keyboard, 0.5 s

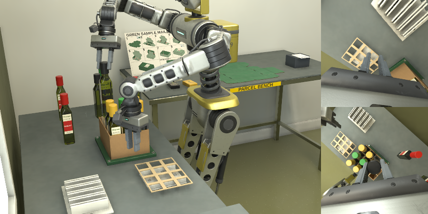R -235 403 1542, -10 93 -36, -96 0 27, 33. L -109 600 1223, 0 100 0, -76 0 65, 22. Base. Camera 1522, -1 35 94, 100 3 0

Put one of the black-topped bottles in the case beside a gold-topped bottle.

R> d1 f48 x33
